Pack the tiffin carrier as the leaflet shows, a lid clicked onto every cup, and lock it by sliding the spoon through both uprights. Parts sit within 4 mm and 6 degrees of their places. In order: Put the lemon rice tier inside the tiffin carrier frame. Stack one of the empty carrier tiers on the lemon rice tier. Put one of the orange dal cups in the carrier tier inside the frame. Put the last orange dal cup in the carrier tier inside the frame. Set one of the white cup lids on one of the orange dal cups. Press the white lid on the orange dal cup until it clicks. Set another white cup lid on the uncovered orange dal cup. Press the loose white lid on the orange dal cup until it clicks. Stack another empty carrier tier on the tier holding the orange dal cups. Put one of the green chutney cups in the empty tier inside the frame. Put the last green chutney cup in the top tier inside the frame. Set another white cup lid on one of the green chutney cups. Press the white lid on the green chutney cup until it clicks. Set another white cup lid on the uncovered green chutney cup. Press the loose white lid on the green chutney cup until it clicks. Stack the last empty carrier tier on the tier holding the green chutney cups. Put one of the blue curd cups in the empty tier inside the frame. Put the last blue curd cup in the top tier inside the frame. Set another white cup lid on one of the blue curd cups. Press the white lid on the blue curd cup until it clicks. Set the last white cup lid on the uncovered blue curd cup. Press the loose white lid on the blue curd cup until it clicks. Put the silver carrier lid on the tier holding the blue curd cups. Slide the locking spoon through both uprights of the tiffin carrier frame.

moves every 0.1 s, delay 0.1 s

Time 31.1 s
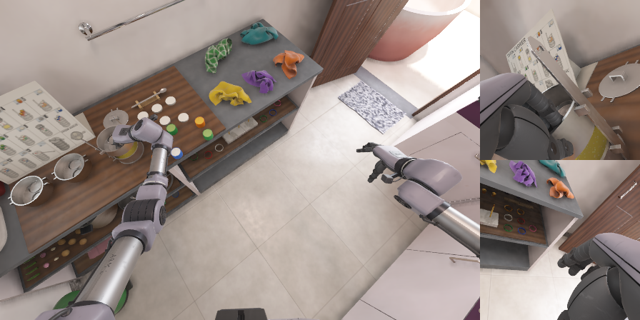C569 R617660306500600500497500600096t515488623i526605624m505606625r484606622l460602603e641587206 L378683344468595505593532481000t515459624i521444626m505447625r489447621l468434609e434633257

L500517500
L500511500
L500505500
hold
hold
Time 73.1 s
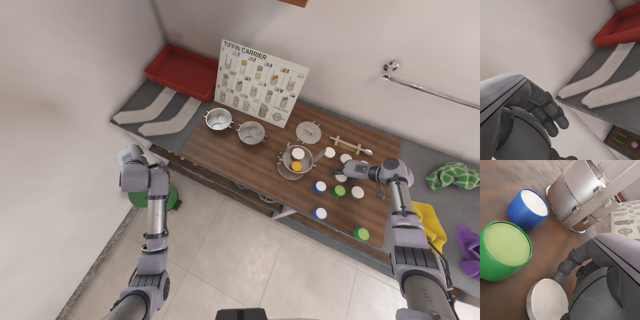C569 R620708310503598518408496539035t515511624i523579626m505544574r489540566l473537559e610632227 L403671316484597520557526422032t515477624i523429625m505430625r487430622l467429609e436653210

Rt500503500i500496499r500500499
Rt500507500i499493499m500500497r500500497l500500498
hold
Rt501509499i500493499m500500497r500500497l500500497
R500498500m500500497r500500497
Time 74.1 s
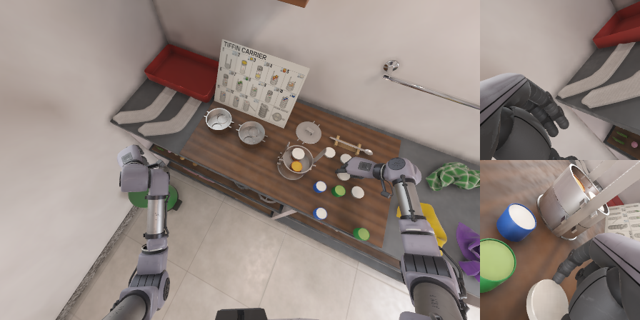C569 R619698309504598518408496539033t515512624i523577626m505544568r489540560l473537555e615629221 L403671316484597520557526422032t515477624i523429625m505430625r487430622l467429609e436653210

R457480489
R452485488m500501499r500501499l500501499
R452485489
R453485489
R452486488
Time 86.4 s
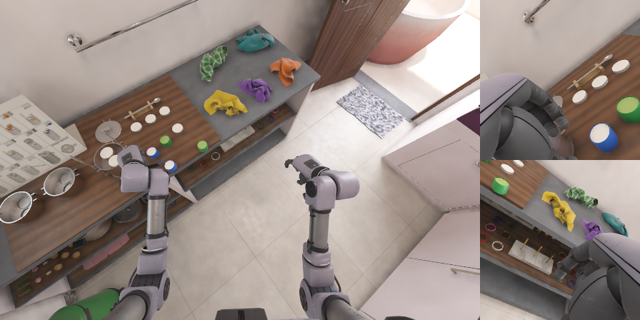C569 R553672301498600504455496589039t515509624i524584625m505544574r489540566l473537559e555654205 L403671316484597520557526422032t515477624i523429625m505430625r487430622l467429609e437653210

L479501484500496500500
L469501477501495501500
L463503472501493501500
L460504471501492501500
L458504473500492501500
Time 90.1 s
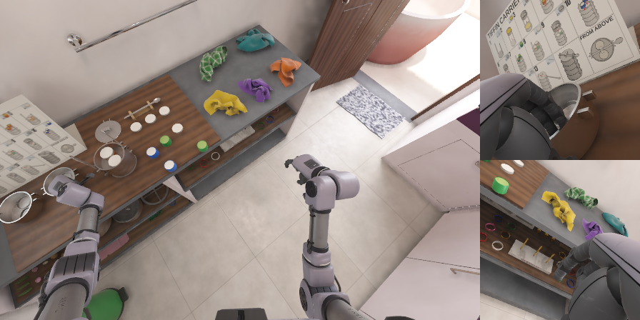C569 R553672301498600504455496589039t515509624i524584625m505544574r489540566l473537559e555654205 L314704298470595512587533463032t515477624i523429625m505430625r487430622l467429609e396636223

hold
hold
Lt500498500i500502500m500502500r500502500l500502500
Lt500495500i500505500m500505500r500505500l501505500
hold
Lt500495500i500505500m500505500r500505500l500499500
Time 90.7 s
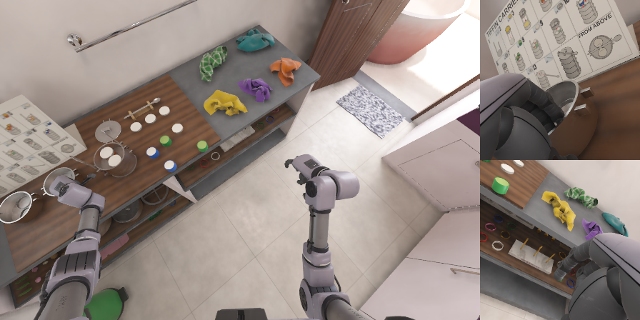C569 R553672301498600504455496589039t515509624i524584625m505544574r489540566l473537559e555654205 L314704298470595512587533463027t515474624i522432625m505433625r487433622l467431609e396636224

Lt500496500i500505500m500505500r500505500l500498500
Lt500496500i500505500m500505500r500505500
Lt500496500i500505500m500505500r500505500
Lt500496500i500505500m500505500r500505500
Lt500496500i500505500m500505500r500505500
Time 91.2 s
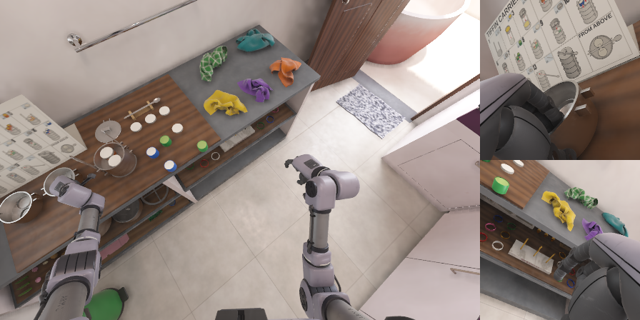C569 R553672301498600504455496589039t515509624i524584625m505544574r489540566l473537559e555654205 L314704298470595512587533464013t515468624i522440625m505440625r488440622l467430609e396636224

Lt500496500i499505500m500505500r500505500
Lt500496500i499506500m500505500r500505500
Lt500496500i499506500m500505500r500505500
Lt500499500i500502499m500502500r500504500
Lt501488496i499507497m500502499r500505500l500501500
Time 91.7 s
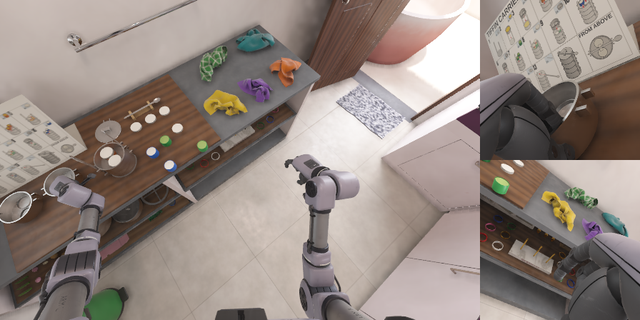C569 R553672301498600504455496589039t515509624i524584625m505544574r489540566l473537559e555654205 L314704298470595512587533464003t515464625i521445627m505448626r489447622l467430609e396636224

Lt502477490i499512494m500504497r500504498
Lt503473488i499514494m500505497r500505498
L500497500t502480492i499512495m500503498r500506497l500501500
L499485501r500505498l500501500
L499471500t502481492
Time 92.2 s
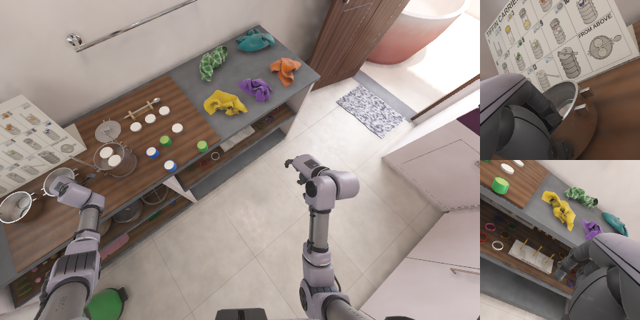C569 R553672301498600504455496589039t515509624i524584625m505544574r489540566l473537559e555654205 L314703298470595512587532464000t515461624i521446626m505448625r489448622l467431609e396636223

L501462498t502479491i499513495l500501500
L506458495t503476489i499515493m500504497r500506497l500502500
L516459490500499500500t503474488i499516493m500505497
L525462483500498500500t503473487i499517492l500502500
L534469477500497500500l500502500
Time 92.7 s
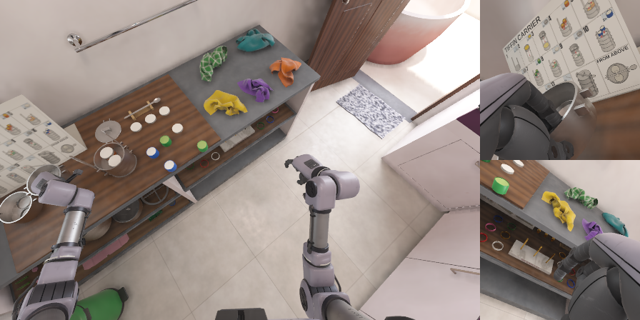C569 R553672301498600504455496589039t515509624i524584625m505544574r489540566l473537559e555654205 L319683295470595512588532465000t516461624i521445625m505449624r489448622l468433609e388632207

L540475474500497500500
L544478475500497500500
L544479478500496500500i499518492l500502500
L546478484500496500500
L548478491500497500500
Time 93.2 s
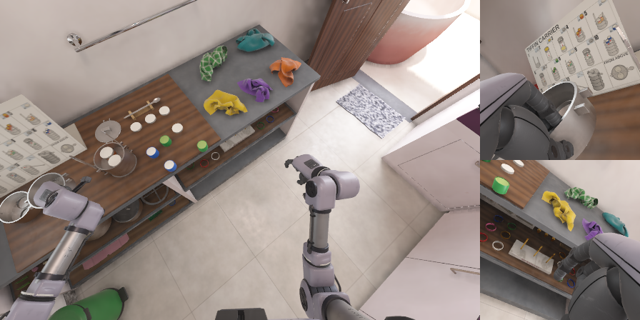C569 R553672301498600504455496589039t515509624i524584625m505544574r489540566l473537559e555654205 L342669282470595511590532470000t516460624i521445625m505449624r489448622l468435609e381623188

L549479497499497500500
L549479502499496501500
L549480508500496501500
L549481514500496500500
L547483523500496500500l500502500
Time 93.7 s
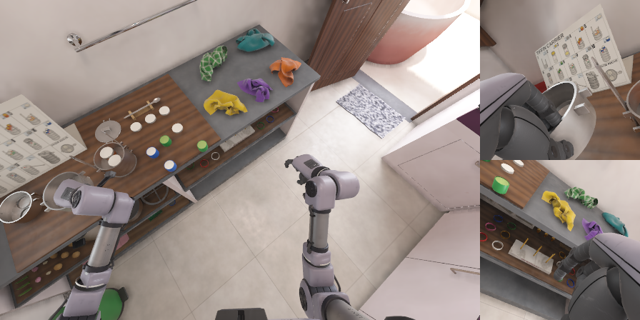C569 R553672301498600504455496589039t515509624i524584625m505544574r489540566l473537559e555654205 L369658282469595508591532475000t516460624i521445626m505449624r489448622l468435609e400640191

L543485531500496500500
L537488538500497500500
L531491543500497501500
L521493545500497501500l500502499
L510494546500497500500
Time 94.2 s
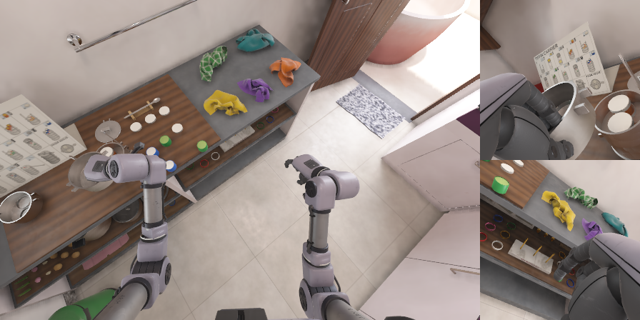C569 R553672301499600504455496589039t515509624i524584625m505544574r489540566l473537559e555654205 L390652301468595506593532482000t516460624i521445626m505449624r489448622l468436610e437652219

L491497541501497500500
L476499534501497500500m500504498l499500500
L472500525500497501500
L477500517
L487500508
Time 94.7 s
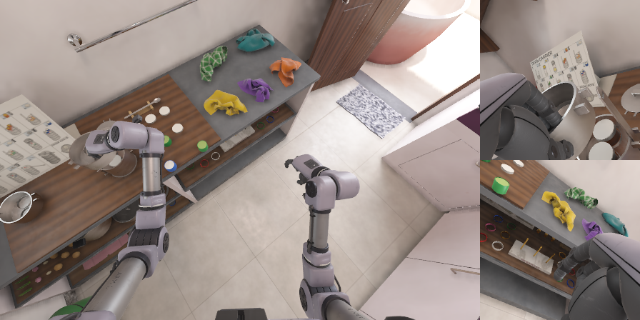C569 R553672301498600504455496589039t515509624i524584625m505544574r489540566l473537559e555654205 L382651320468595503594532487000t516460624i521445626m505449624r489449622l468436609e435645240

L495500502501500500500
hold
hold
L494500504500501501500
L489500508500502502500
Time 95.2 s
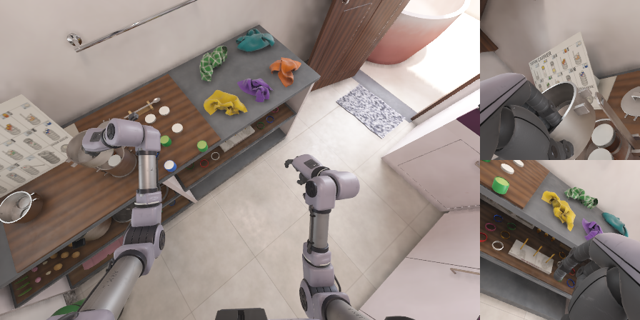C569 R553672301498600504455496589039t515509624i524584625m505544574r489540566l473537559e555654205 L380651321468595504594532487000t516460624i521445626m505449624r489449622l468436609e432644241

L486500510500503502500
L487501510500503501500r500506497l499500500
L488503509499503501500l499500500
L491506507m500504499l499500500
L495509503l499500500
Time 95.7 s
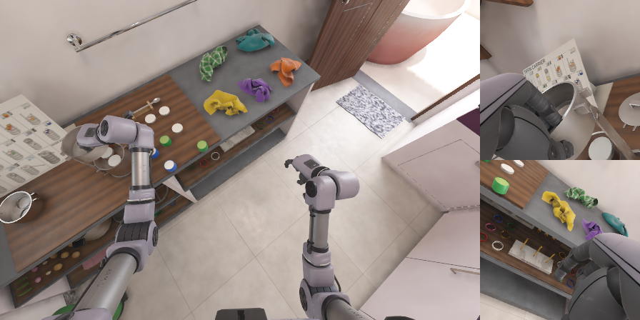C569 R553672301498600504455496589039t515509624i524584625m505544574r489540566l473537559e555654205 L373652326467594505592533482000t516460624i521445626m505449624r489449622l468436609e428642243

L499509501t502474488l499500500
L500506500l499500500
Ll499501500
Ll499501500
Ll499501500
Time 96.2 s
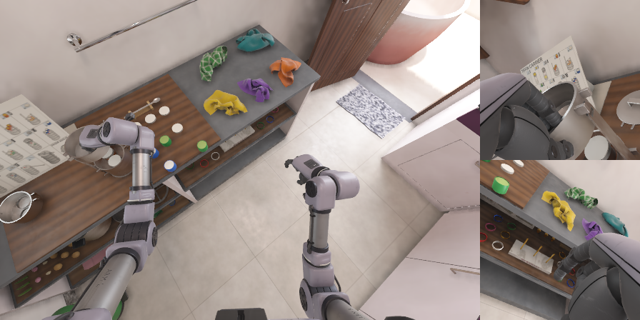C569 R553672301498600504455496589039t515509624i524584625m505544574r489540566l473537559e555654205 L372656327467594505592534482000t516460624i521445626m505449625r489449622l468435609e427642243

L500500500l499501500
L500503500501501500500l498501500
L499508500l498501500
L499513500l498501500
L500517500l498501500
L500525500l498501500
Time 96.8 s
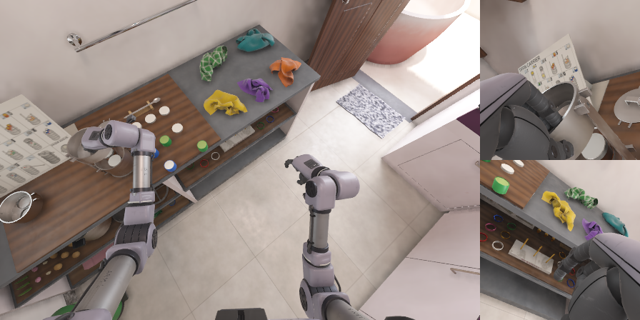C569 R553672301498600504455496589039t515509624i524584625m505544574r489540566l473537559e555654205 L372659327467594506592533481000t516460624i521445626m505449625r489449622l468436609e427642242

L500531500l498501500
L500532500l498501500
L500527500l498501500
L500520500l498501500
L500512500l498501500
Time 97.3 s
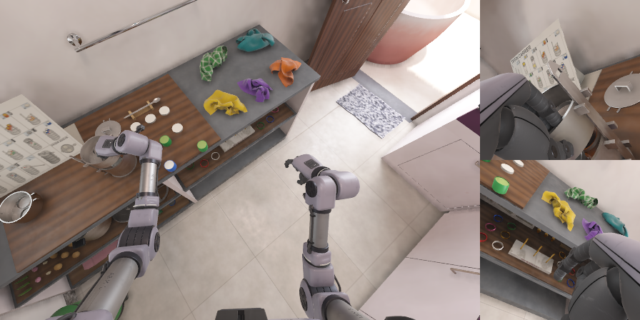C569 R553672301498600504455496589039t515509624i524584625m505544574r489540566l473537559e555654205 L372675327467594506592533481000t516460624i521445626m505449625r489449622l468436609e429644240

Ll498501500
L500501500l498501500
Ll498501500
Ll498501500
Ll498501500
Lt502475488l498501500
L499499500l498501500
L499498500l498501500
Ll498501500
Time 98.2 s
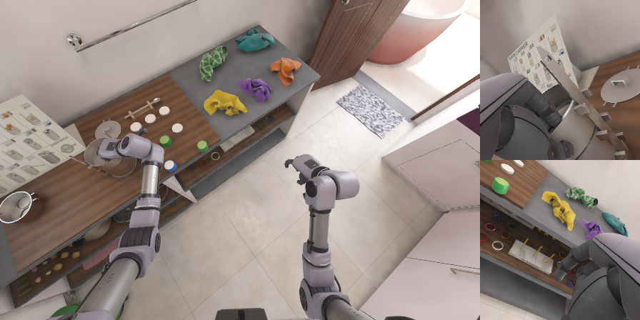C569 R553672301498600504455496589039t515509624i524584625m505544574r489540566l473537559e555654205 L372678327467594506592533481000t516460624i521445626m505449625r489449622l468436609e429644239

Ll498501500
Ll498501500
Ll498501500
R506501500500499500500t500499500i500501500 L500500501t501487495i499509496m500502499r500503498l499500500
R517504500500497500500 Lt500499500i500501500m500501500r500501500
R530508500500495500500 Lt500501500i500499500m500499500r500499500l500499500
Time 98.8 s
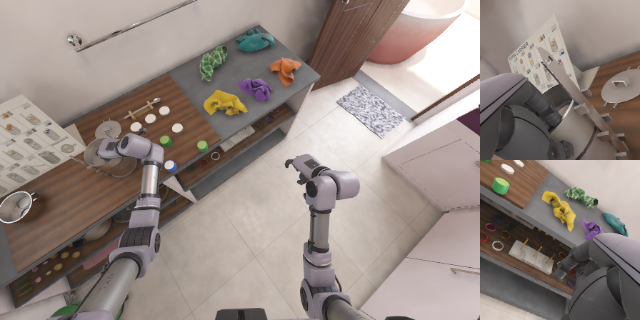C569 R554672301498600504455496589039t515509624i524584625m505544574r489540566l473537559e557654205 L372678327467594506592533481000t516461624i521445626m505449625r489449622l468436609e429644240

R541511500499494500500 Lr500499500
R546512500499493500500 Lt500500499i500499500m500498500r500499500l500498500
R547512500500492500500 Lm500498500r500498500
R547513499500492499500 L499493500t500504500i500495500m500495500r500495500l499495500
R548512500500493499500 L500481499t499509500i501491499m500490500r499493499l498492500
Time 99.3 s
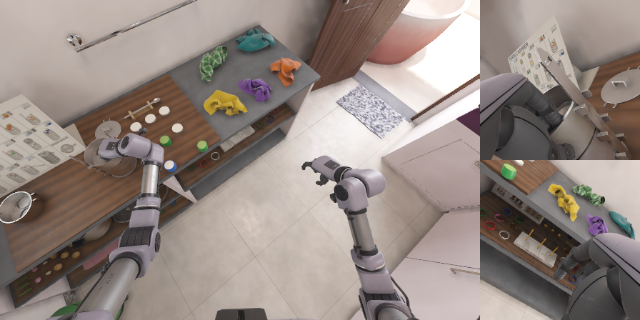C569 R575678301498600502444497583040t515509624i524585625m505544574r489540566l473537559e597644201 L372678327467594506592534481004t516463624i521443626m505447625r489447622l468434609e429644240

R546512500499493500500 L504472498t499512500i501490499m500488500r499489500l498490500
R547512500499492500500 L512470495t500511500i501490499m500488500r499486500l498490500
R548512500500492500500 L523475490t500506500i501494500m500491500r499490500l499494500
R547512500500493499500 L534483484l500498500
R546512500499493499500 L533489482499502499500r500498500l500501500
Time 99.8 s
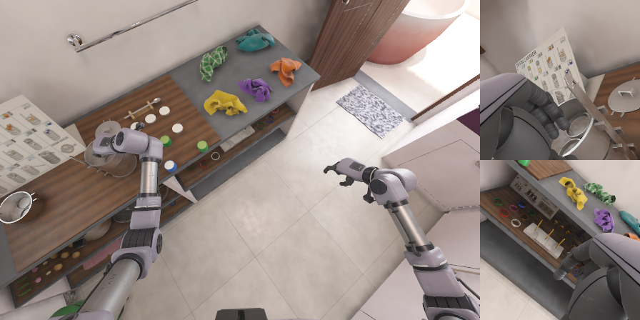C569 R601685301499600501433498574040t515509624i524585625m505544574r489540566l473537559e621625204 L377665325467594506592534481030t515476624i523430625m505432625r487431622l465421609e431645238

R546512500499492500500 L520491485499505499500l501502500
R539510500500493500500 L506492491499510499500l501503500
R528508500500495499500 L499494494499514498500l501503500
R517506499499497499500 L496496495499517498500l501503500
R507503499 L496496496499518498500l501503500
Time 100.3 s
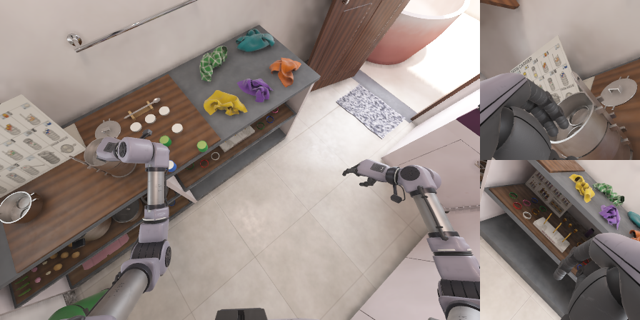C569 R623690301500600501424499565040t515509624i524585625m505544574r489540566l473537559e625620212 L387660318470595509589531468033t515477624i523429625m505429625r487429621l466424609e435649229

L495495496499518498500
L493495496500518497500l501503500
R499500500 L492495496500518497500
L492495497499517498500
L494496498499513499500
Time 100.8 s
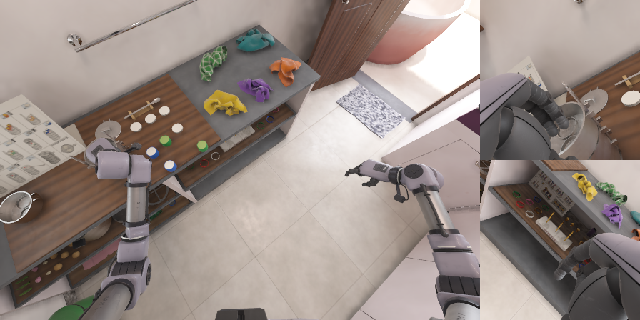C569 R625691301500600500423500564040t515509624i524585625m505544574r489540566l473537559e625620213 L384658316479596517575527439033t515477624i523429625m505429625r487429621l467428609e422649218

L497498499
L500500500500501499500
hold
hold
B500501502
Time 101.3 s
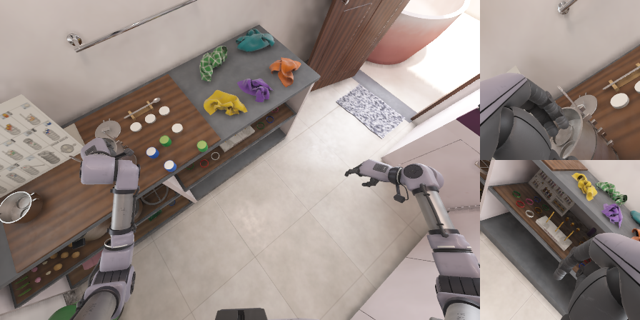C569 R625691301500600500423500564040t515509624i524585625m505544574r489540566l473537559e625620213 L382657316482597519567526431033t515477624i523429625m505429625r487429621l467429609e414647214

B501501508
B503502516
B505504524
B506505532
B507506540
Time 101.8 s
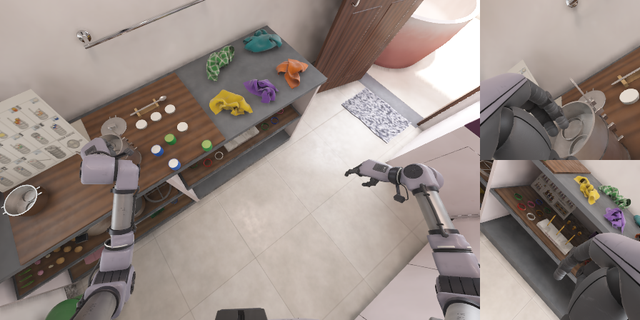C569 R625691301500600500423500564040t515509624i524585625m505544574r489540566l473537559e624620213 L383657316482597519567526431033t515477624i523429625m505429625r487429621l467429609e414647214

B508508547
B509509553
B510510559
B511511565
B512511569
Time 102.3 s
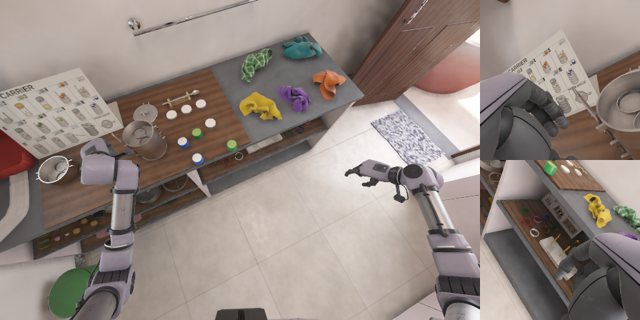C569 R625691301500600500423500564040t515509624i524585625m505544574r489540566l473537559e624620213 L382657316482597519567526431033t515477624i523429625m505429625r487429621l467429609e414647214

B513512575
B513513577
B513513580
B514513582
B514513580
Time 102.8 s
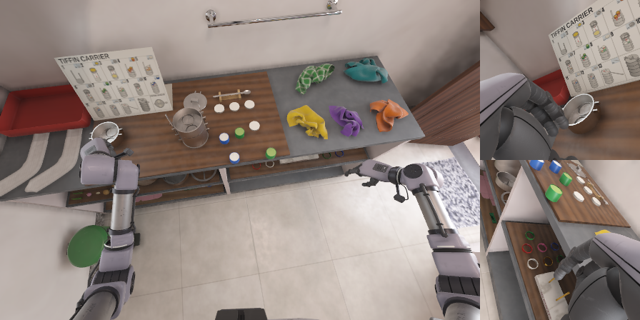C569 R625691301500600500423500564040t515509624i524585625m505544574r489540566l473537559e624620213 L382657316482597519567526431033t515477624i523429625m505429625r487429621l467429609e414647214

B514514581
B513514582
B513513579
L500500499 B513512575
B512512571
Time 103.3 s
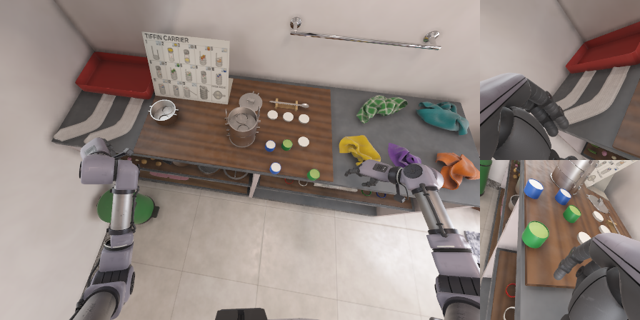C569 R625691301500600500423500564040t515509624i524585625m505544574r489540566l473537559e625621213 L382656316482597519567526431033t515477624i523429625m505429625r487429621l467429609e414647214

B512512569
B511511564
B510509558
B509508551
B508507544
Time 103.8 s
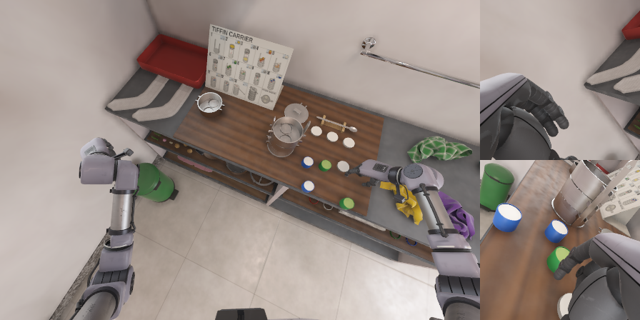C569 R625691301500600500423500564040t515509624i524585625m505544574r489540566l473537559e625620213 L382656316482597519567526431033t515477624i523429625m505429625r487429621l467429609e414647214

B506506538
B505505530
B504503521
B502502514
hold
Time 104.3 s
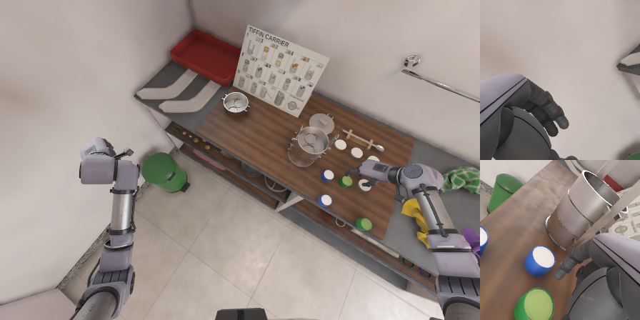C569 R625691301500600500423500564040t515509624i524585625m505544574r489540566l473537559e625620213 L382656316482597519567526431033t515477624i523429625m505429625r487429621l467429609e414647214

hold
hold
hold
hold
hold
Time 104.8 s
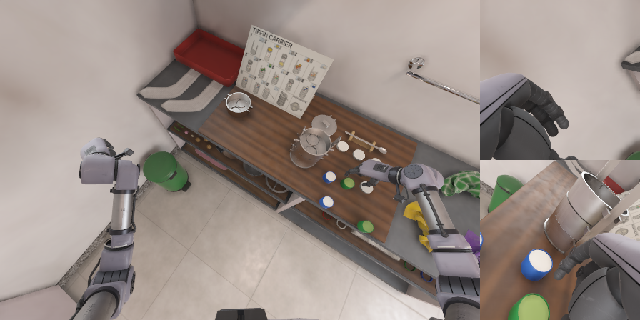C569 R625691301500600500423500564040t515509624i524585625m505544574r489540566l473537559e625620213 L382656316482597519567526431033t515477624i523429625m505429625r487429621l467429609e414647214

hold
R499509500
R499518499
R498522499
R500520500
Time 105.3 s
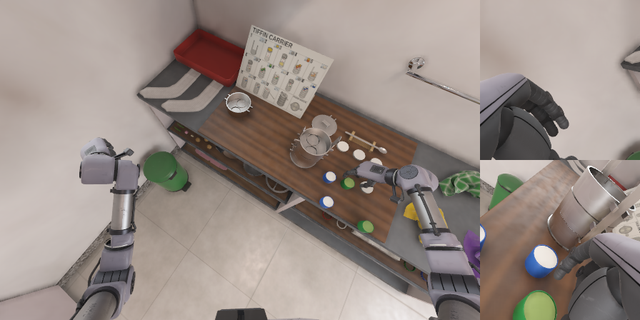C569 R624696300500600500423500564040t515509624i524585625m505544574r489540566l473537559e622623213 L382656316482597519567526431033t515477624i523429625m505429625r487429621l467429609e414647214

R501517500
R500515500
R499509500
hold
hold
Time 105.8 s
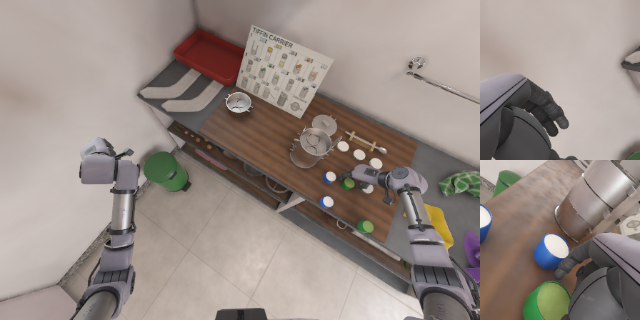C569 R624704300500600500423500564040t515509624i524585625m505544574r489540566l473537559e617628217 L382656316482597519567526431033t515477624i523429625m505429625r487429621l467429609e414647214

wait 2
Rt500503500i500496500
Rt500505500i500495500
Ri500495500
Rt500504500i500495500
Ri500495500
Rt500503500i500495500
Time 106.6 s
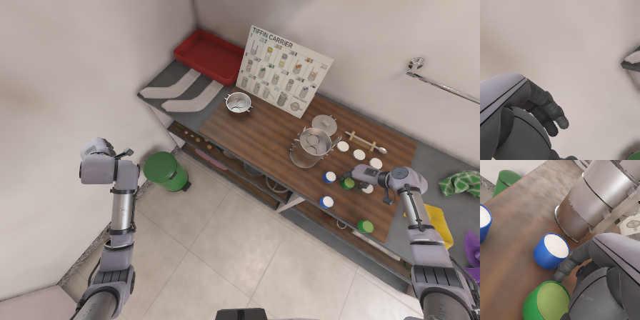C569 R624704300500600500423500564032t515513624i523578625m505544574r489540566l473537559e617628216 L382656316482597519567526431033t515477624i523429625m505429625r487429621l467429609e414647214

Rt500503500i500495500
Rt500499500i500499500
Rt500504500i500496499
Rt500507500i499494499m500500497r500500497l500500498
R500493500
R500481500t501508499i500493499m500500497r500500497l500500497
R497468501m500500497r500500497
